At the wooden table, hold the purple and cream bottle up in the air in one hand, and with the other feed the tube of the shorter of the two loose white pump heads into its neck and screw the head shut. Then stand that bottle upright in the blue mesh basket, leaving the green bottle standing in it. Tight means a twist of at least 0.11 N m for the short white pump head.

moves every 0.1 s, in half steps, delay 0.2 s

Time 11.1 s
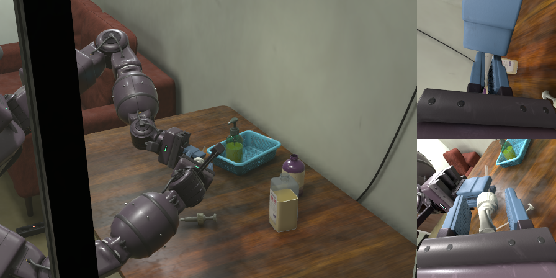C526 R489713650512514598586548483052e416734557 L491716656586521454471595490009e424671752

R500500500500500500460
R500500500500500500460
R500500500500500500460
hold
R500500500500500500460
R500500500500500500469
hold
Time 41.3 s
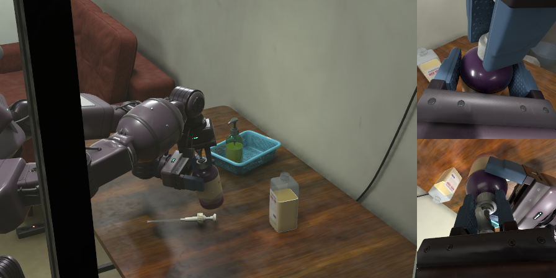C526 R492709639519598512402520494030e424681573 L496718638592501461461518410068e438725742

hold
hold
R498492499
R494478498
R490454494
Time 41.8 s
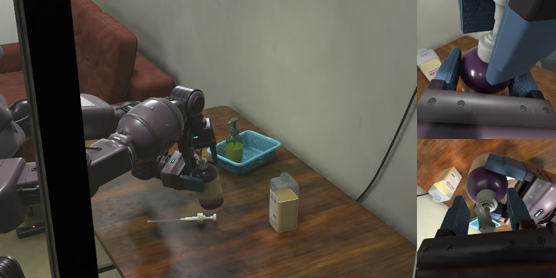C526 R492708639519597512402520495056e424681573 L496718638592501461462519409068e439725741

R484428491 L499498502
R472422484 L505498515
R454436474 L515496537499500502500
R436460462 L528496564498502504500
R418482453 L537492587498502504500
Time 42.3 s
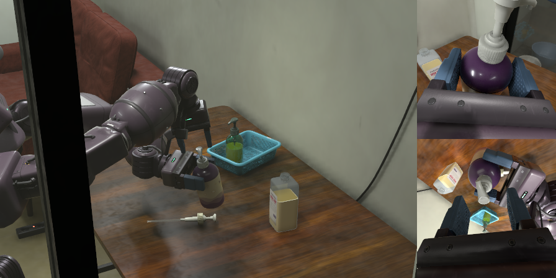C526 R487694637519597512402520494056e423674571 L496718640592501461462519409068e438724742

R415496456 L542492602498502504500
R427500461 L542492607500502504500
R452502475 L542494607500502504500
R475502487 L541494608498500504500
L541496608498500504500
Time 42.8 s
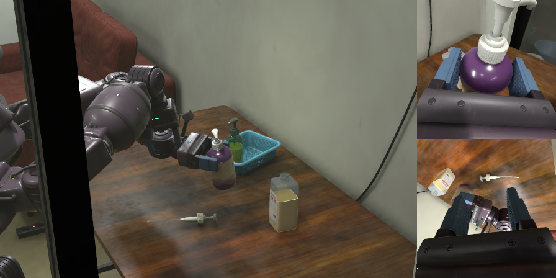C526 R468690626520597512402520494056e419672550 L506716664591504459459516410068e427707758

L541496610498500504500
R500500500 L538496605498502504500
L535498597500502506500e480394485
L533500596500502506500e487416479
Re502506501 L533498603498500506500e488444488
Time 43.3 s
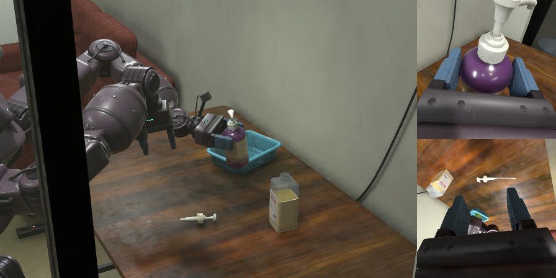C526 R466690625519597512402520494056e418672547 L518716694590507458457513411068e415677763

L532502609498500506500e489470495
L533504612498500506500e492486499
L533504612498502506500e497498501
L529504612
L527508611498500504500
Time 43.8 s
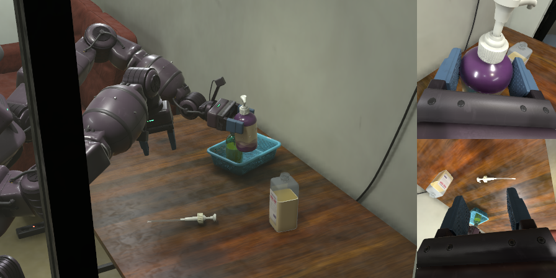C526 R467690625519597512402520494056e419673547 L527717722589511456455509411068e412669762

L527514611498500506500
L527512611498502506500
L523516611498502506500
L516520611498500506500
L512528611498500506500
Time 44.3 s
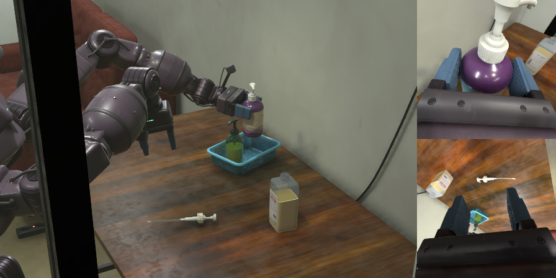C526 R466690625519597512402520494056e418673547 L534720751588514454453506412068e414678764

L506534604496502505500
L494546593498502506500
L486550574498500504500
L483538545
L486526522499500502500
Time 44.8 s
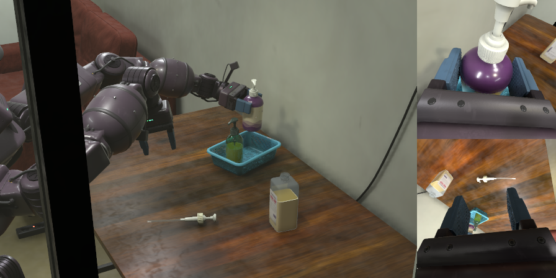C526 R466690625519597512402520494056e418673547 L534730776586517453452502412068e417697766

hold
hold
hold
hold
hold
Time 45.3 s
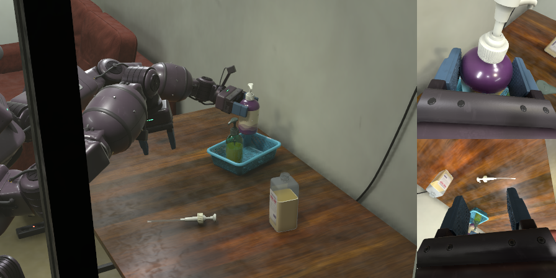C526 R466690625519597512402520494056e418673547 L532733779586518453452501412068e417699766

hold
hold
hold
hold
hold
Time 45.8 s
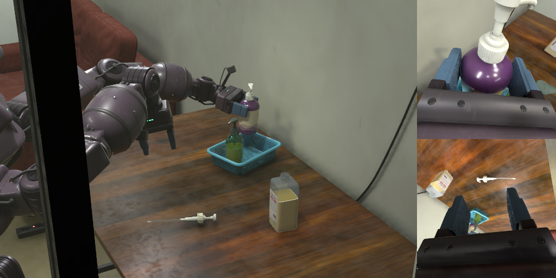C526 R466690625519597512402520494056e418673547 L532733779586518453452501412068e417699766

hold
hold
hold
hold
hold
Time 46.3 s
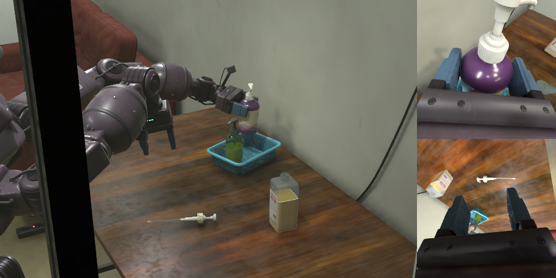C526 R466690625519597512402520494056e418673547 L532733779586518453452501412068e417699766

hold
hold
hold
hold
hold
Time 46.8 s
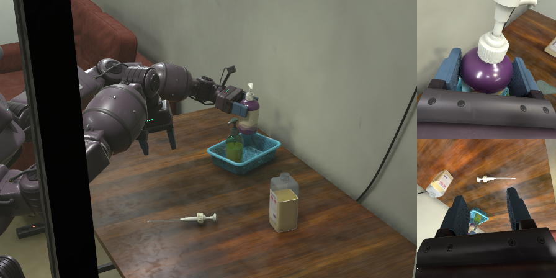C526 R466690625519597512402520494056e418673547 L532733779586518453452501412068e417699766

hold
hold
hold
hold
hold
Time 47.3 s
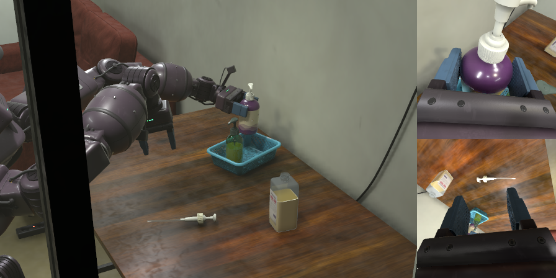C526 R466690625519597512402520494056e418673547 L532733779586518453452501412068e417699766

hold
hold
hold
hold
L501508498
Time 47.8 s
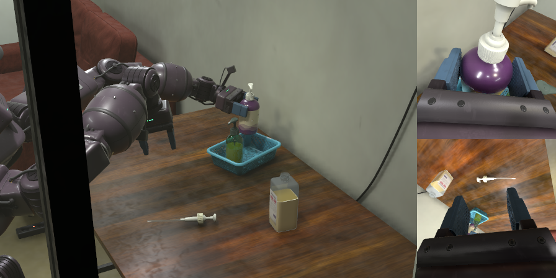C526 R466690625519597512402520494056e418673547 L532733779586518453452501412068e417699766

L502522496
L502542496498502499500e510528491
L501556498e521534487
L503562497
L501560498
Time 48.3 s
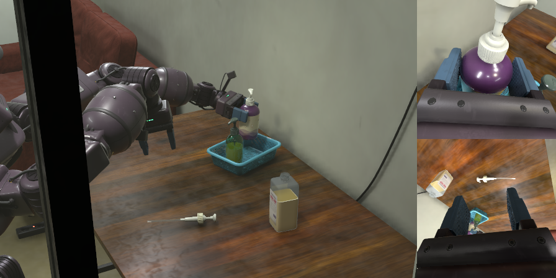C526 R466690625519597512402520494056e419673547 L533739778586517452451501413068e418703765

L500552500499500502500
L500540500e514528486
L501526498e511518489
L500518500e506512492
L499508502
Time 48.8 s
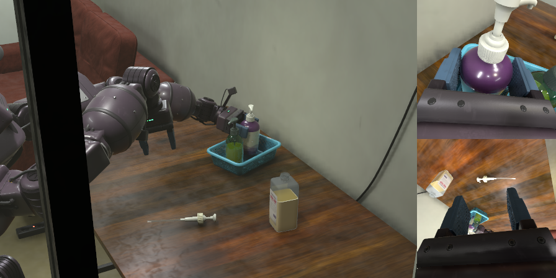C526 R467690625519597512402520494056e419673547 L533753778586518451451500413068e423713761

L500506500500500500510
L500502500500500500509
hold
hold
hold
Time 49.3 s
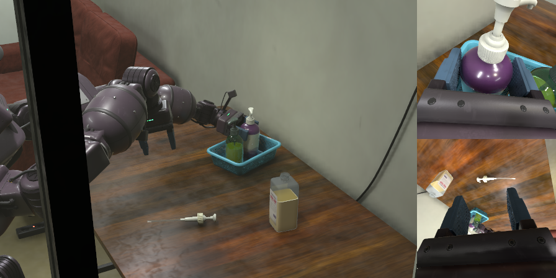C526 R466690625519597512402520494056e419673547 L533755778586517452451500413069e424715760

hold
hold
hold
L494494504
L485488509
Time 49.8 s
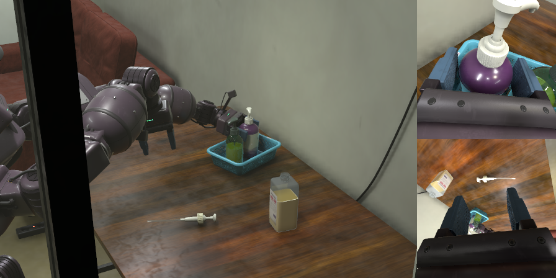C526 R466690625519597512402520494056e419673547 L533755778586517452451500413077e424715760

L472476516
L459468520
L450454527
L445442529
L441430532
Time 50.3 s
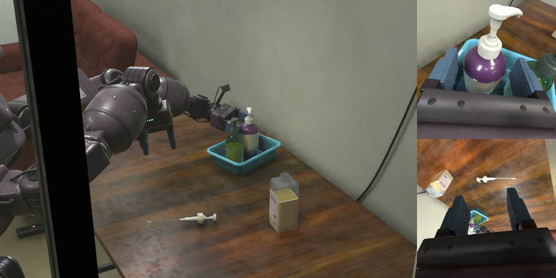C526 R466690625519597512402520494056e419673547 L526750782586517452451500413077e419707765

L444428531
L455442525
L470462515
L485482509
L497492503
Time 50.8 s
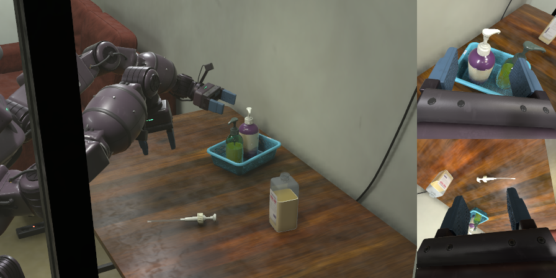C526 R466690625519597512402520494056e418673547 L513734789586518452451500413077e412684767

hold
hold
hold
hold
L499502502
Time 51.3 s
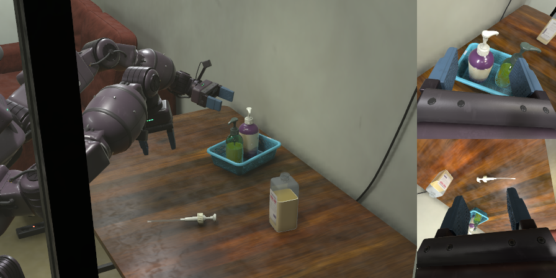C526 R466690625519597512402520494056e419673547 L512732790586518452451500413077e412681766

hold
hold
hold
hold
hold
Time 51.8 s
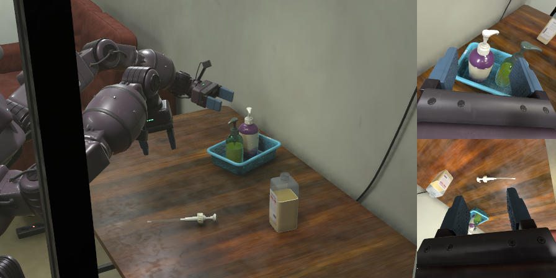C526 R466690625519597512402520494056e419673547 L512733790586518452451500413077e412681766

hold
hold
hold
hold
hold
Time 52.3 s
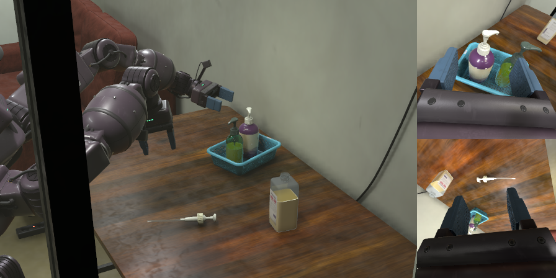C526 R466690625519597512402520494056e419673547 L512732790586518452451500413077e412681766

hold
hold
hold
hold
hold
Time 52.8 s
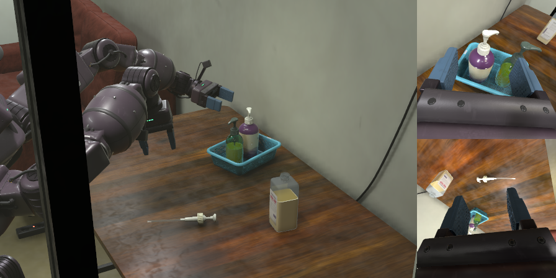C526 R466690625519597512402520494056e419673547 L512732790586518452451500413077e412681766

hold
hold
hold
hold
hold
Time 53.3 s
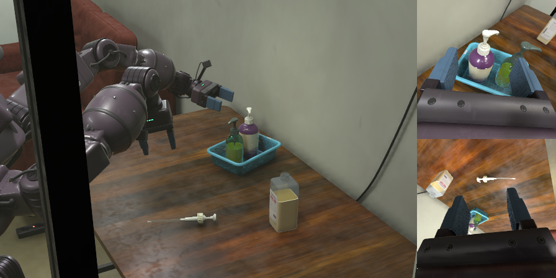C526 R466690625519597512402520494056e419673547 L512732790586518452451500413077e412681766

done
